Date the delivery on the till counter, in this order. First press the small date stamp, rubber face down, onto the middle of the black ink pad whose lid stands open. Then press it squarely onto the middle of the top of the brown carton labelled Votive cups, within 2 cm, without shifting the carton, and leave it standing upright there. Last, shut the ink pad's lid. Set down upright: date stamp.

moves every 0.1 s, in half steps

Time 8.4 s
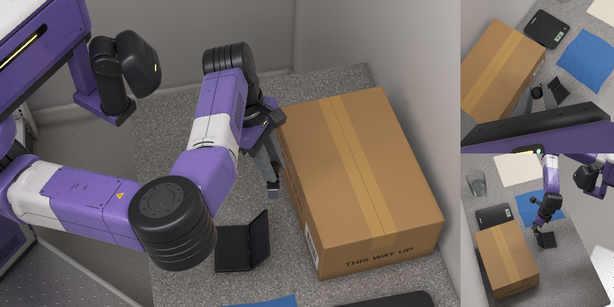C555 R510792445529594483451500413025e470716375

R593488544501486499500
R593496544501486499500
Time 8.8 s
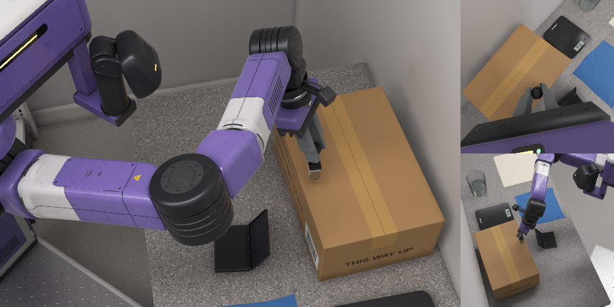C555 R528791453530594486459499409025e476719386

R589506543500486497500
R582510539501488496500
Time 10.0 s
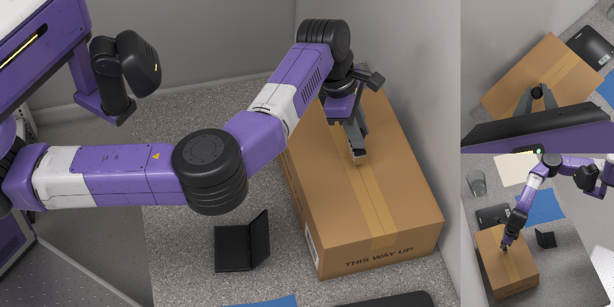C555 R551794464533594489469500405025e481726401

R497496497
hold
hold
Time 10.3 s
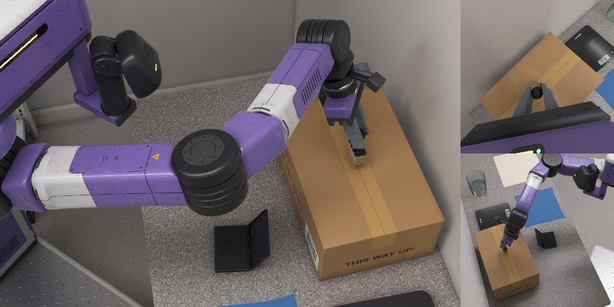C555 R551794464533594489469500405025e481726400

hold
R497508500
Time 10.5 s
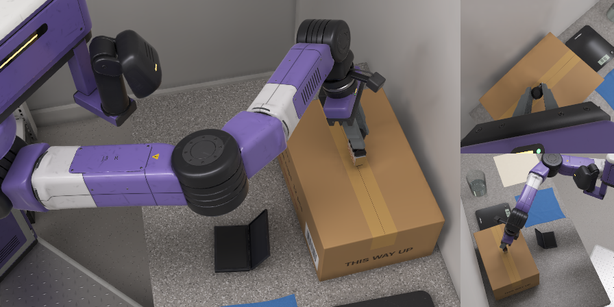C555 R551795464533594489469500405025e481726400

R499520501
R497522500
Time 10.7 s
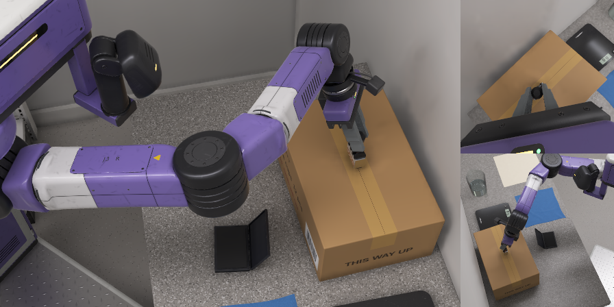C555 R551797464533594489469500405025e481727401

R499516499
R499510499
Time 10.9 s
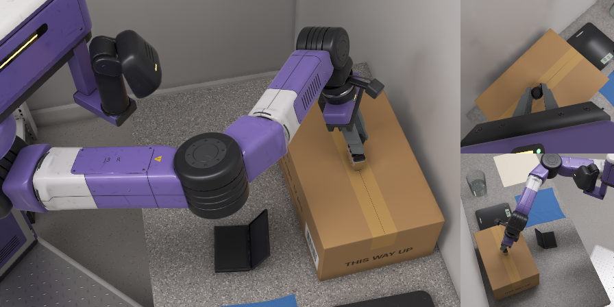C555 R551799464533594489469500405025e481728401

R497508500
hold
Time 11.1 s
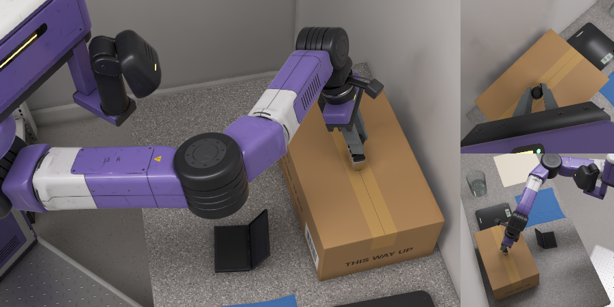C555 R551799464533594489469500405025e482728401

R499508499
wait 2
R497504500
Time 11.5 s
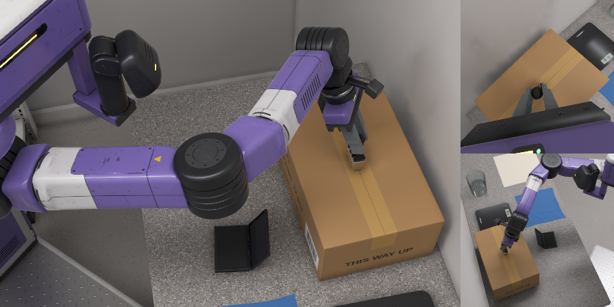C555 R551799464533594489469500405025e482728401

R499498499501500501530
hold
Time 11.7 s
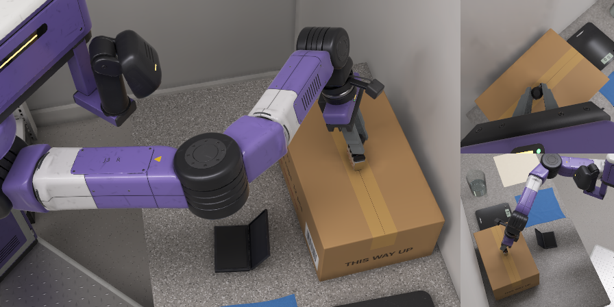C555 R552799464533594489469500405025e481728401

hold
R497498500
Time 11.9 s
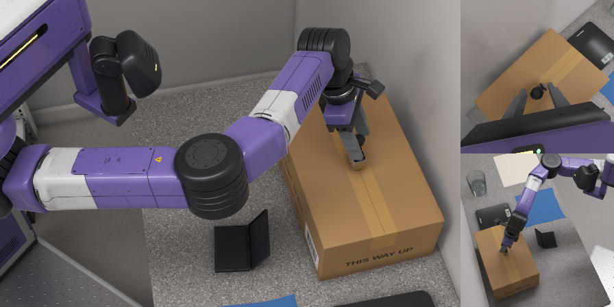C555 R552799464532594489469500405055e481728401

hold
hold
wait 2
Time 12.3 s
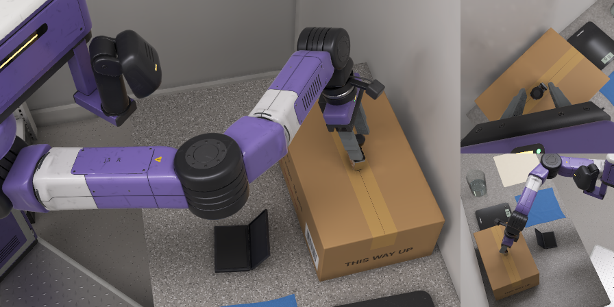C555 R551799464532594490469500405055e481728401

R490474502
R479450502500500500497
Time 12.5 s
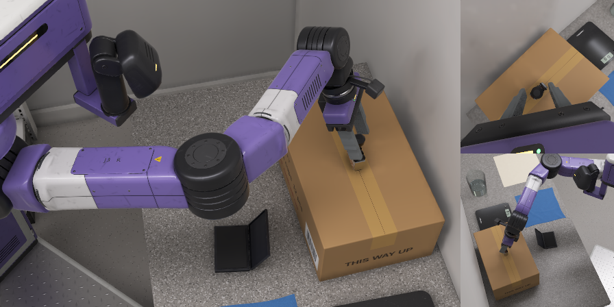C555 R551798464532594490469500405055e481727400

R460436495499496501500
R446440484500492503490
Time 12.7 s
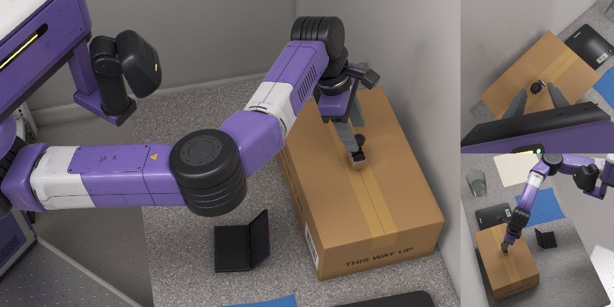C555 R547791464532594490470500405052e480723398

R435478464502486507500
R426522444502480513488
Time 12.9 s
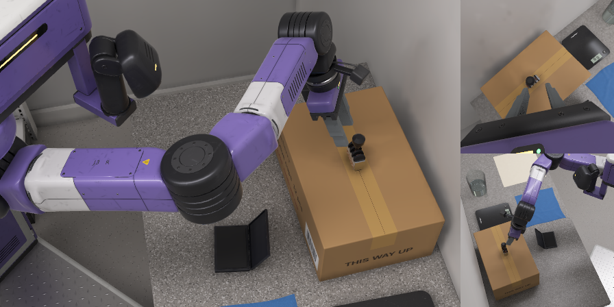C555 R541788461531595492475500403041e478720392

R422544434502478513500
R423548436502476513490
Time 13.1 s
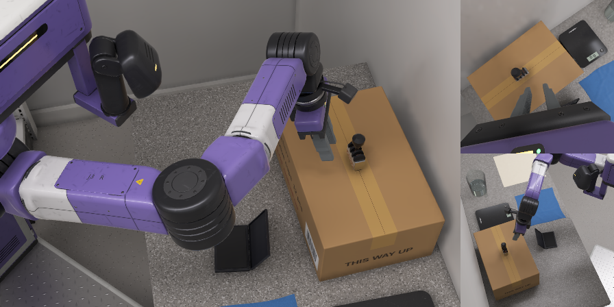C555 R532793454528596495483499401029e475722381

R426556438502478513500e471536417
R432562441502480513496e471542426
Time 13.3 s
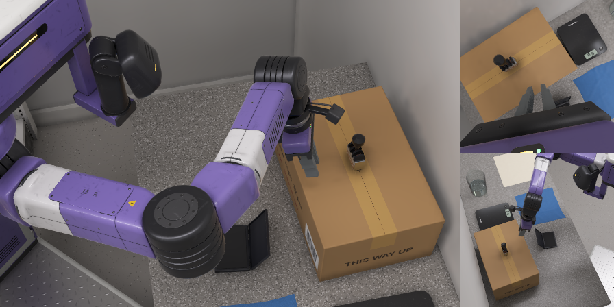C555 R525799447524597497492499400019e472725372

R441574449502484510500
R449582458500488508500
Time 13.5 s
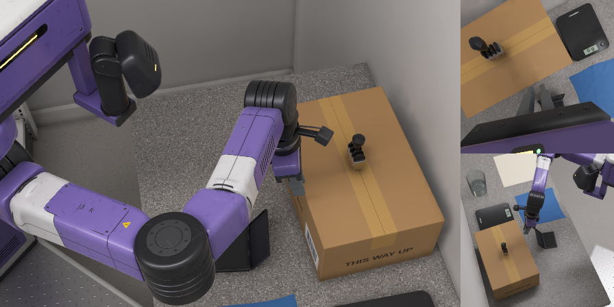C555 R520804443521598499497500400016e469730365

R459588467500492506500
R470586474500496503500
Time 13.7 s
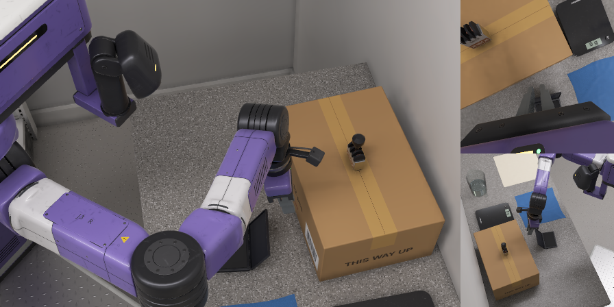C555 R514817438518598500502500400016e467735361

R477568481500498503500
R483546489
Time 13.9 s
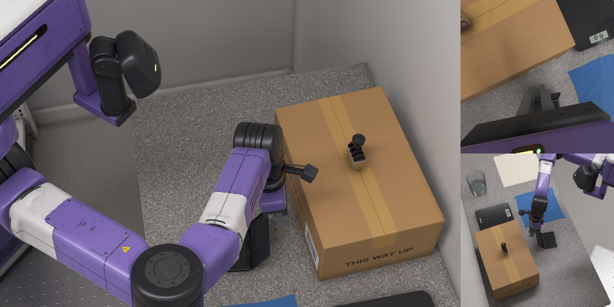C555 R511825436517598500502500400016e466740359

R491522495
hold
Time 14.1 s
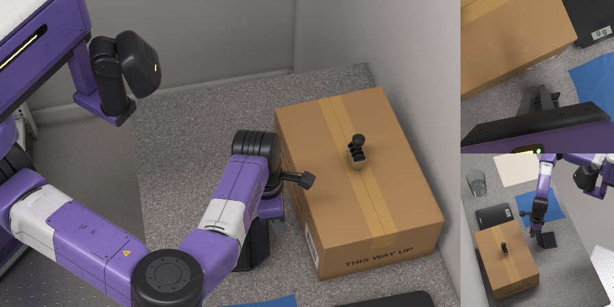C555 R511828435517599500502500400016e465741359

hold
R499496499
hold
R499508499
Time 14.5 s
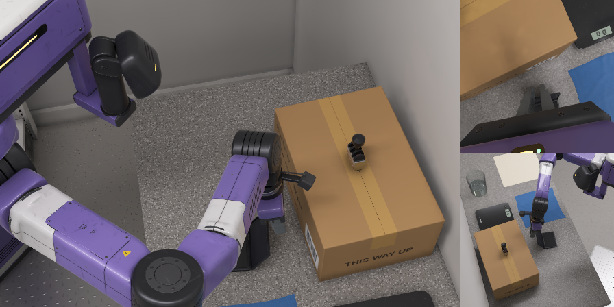C555 R511828435517599500502500400016e465741358

R500530500
R500544500
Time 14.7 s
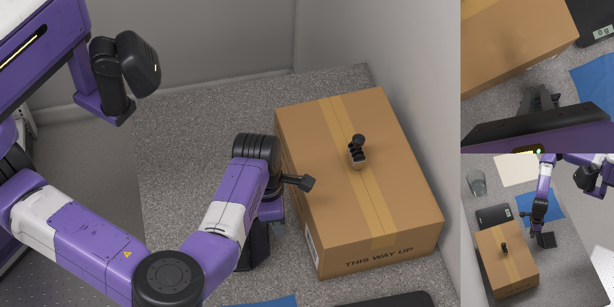C555 R511831435517599500502500400016e466743359

R501542499
R492528500
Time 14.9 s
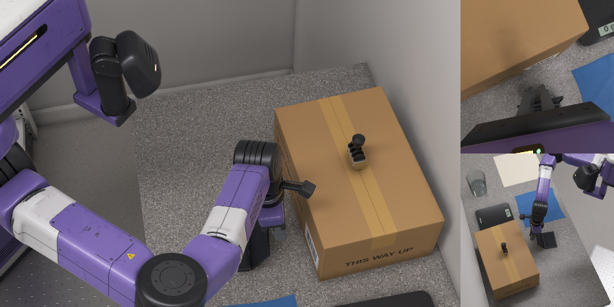C555 R511836435517599500502500400016e466746359

R477502501
R460484498
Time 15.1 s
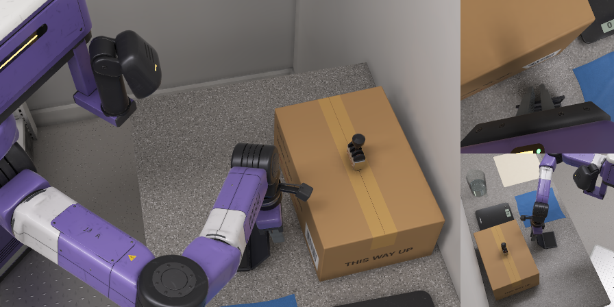C555 R510838435517599500502500400016e466747359

R453474497
R449476499e487490482
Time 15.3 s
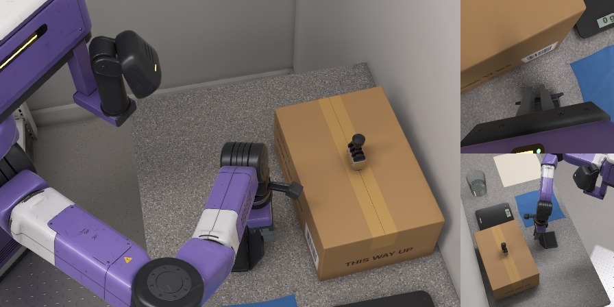C555 R504835435517598500502500400016e464745357

R448484497e485500481
R449494499e490502488
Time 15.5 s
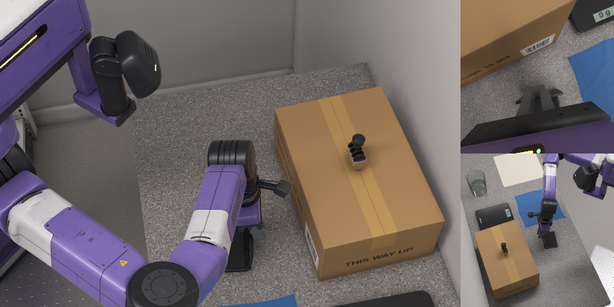C555 R498833434518598500502500400016e463745355

R452502501
R456510500
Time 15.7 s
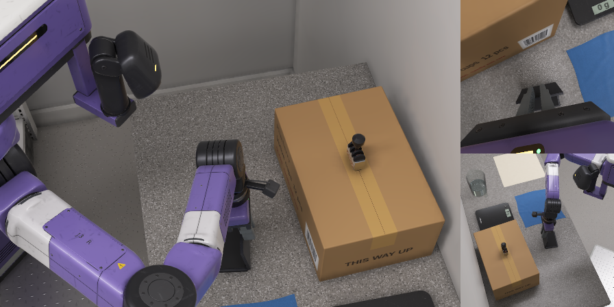C555 R494834434517598501502500400016e462745354

R458516498
R460522498
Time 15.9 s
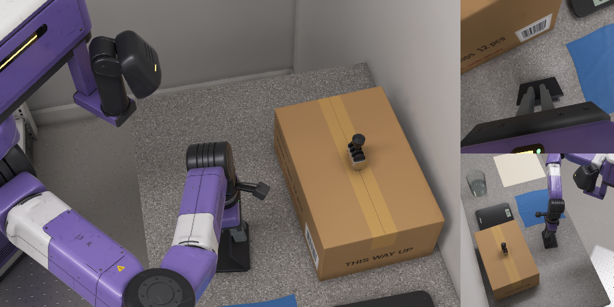C555 R489836434517598500502500400016e461746353

R466526498
R472530498
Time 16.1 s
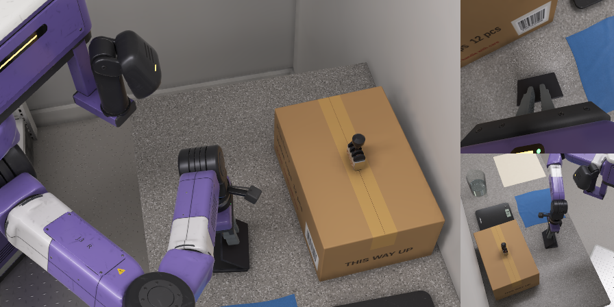C555 R485839434517598500502500400016e461749353

R476534499
R483536500
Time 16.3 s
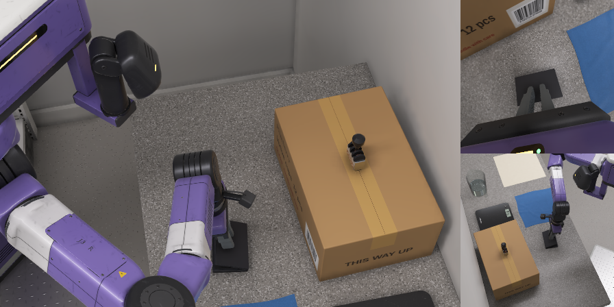C555 R483842434517599500502500400016e460751353

R489532500
R494522500
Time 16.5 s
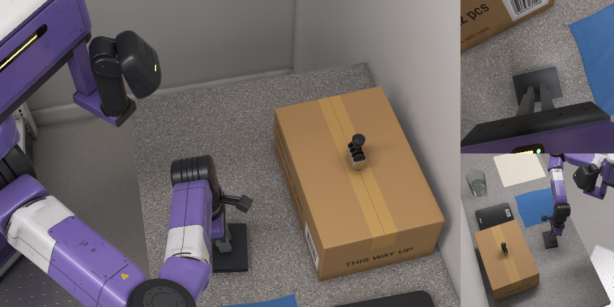C555 R482847434517599500502500400016e460754353

hold
R499504501
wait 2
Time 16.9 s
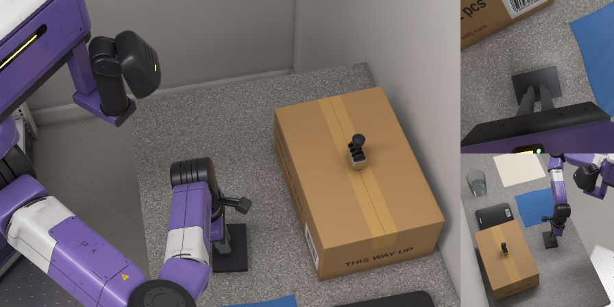C555 R481847434517599500502500400016e460755353

R497482500500500500503
R496460502500500500532
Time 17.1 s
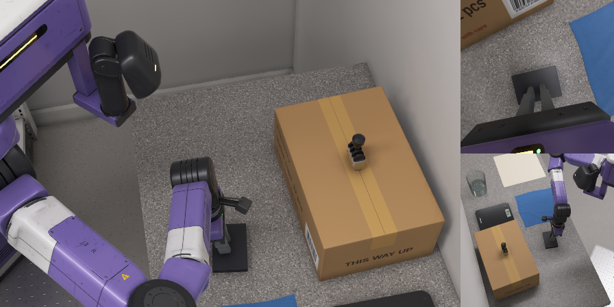C555 R481846434517599500502500400016e460754353

R489432500
R479416499500500500540e494448489
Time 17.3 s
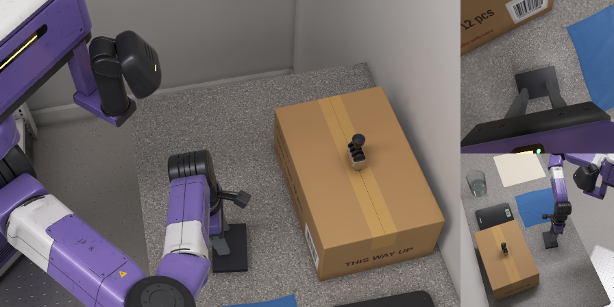C555 R480840434517599500502500400047e460749352

R473414499500500500537
R472420498500500500532
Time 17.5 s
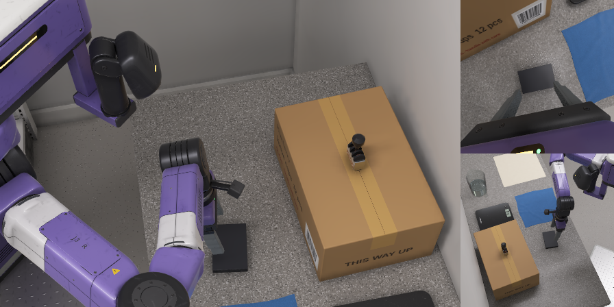C555 R478830434517598500502500400085e459743351

R476438499
R483458500
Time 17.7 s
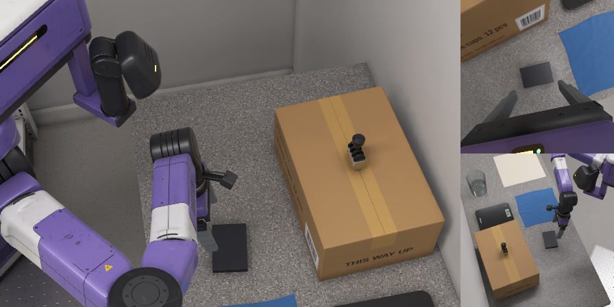C555 R475824434518598501502500400101e458738350

R492478500
hold
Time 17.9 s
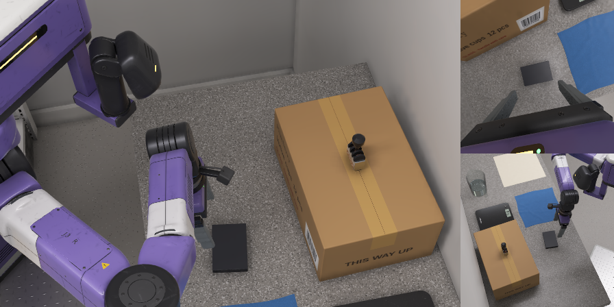C555 R474821434518598500502500400101e458736350

hold
hold
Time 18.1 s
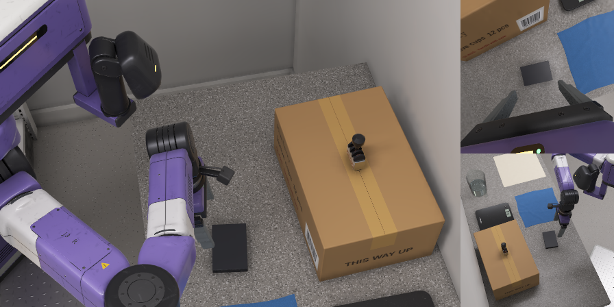C555 R474821434517598500502500400101e458736350

hold
R499498501
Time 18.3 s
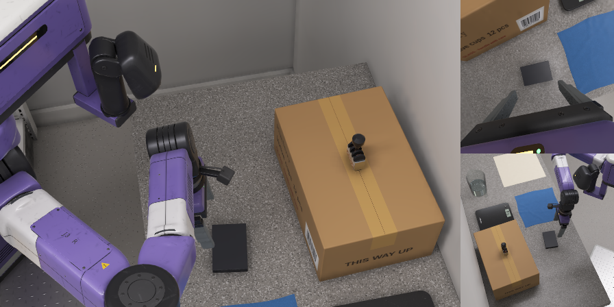C555 R474821434517598500502500400101e458736350

hold
R499498501
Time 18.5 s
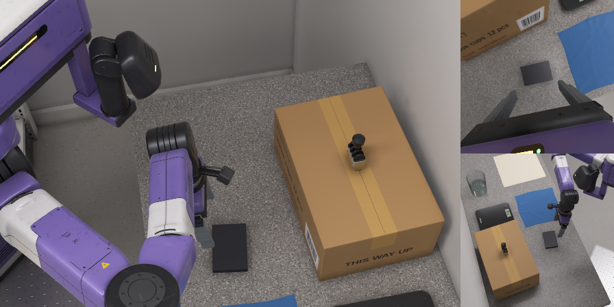C555 R474821434517598500502500400101e458736350

hold
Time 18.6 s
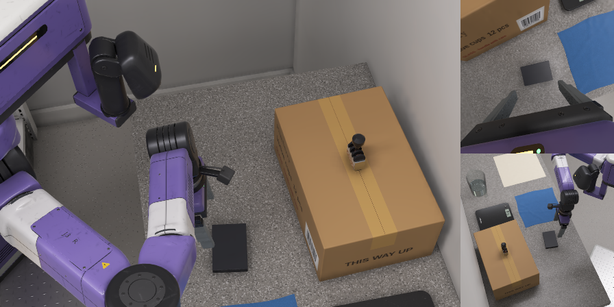C555 R474821434517598500502500400101e458736350

hold
hold
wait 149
done
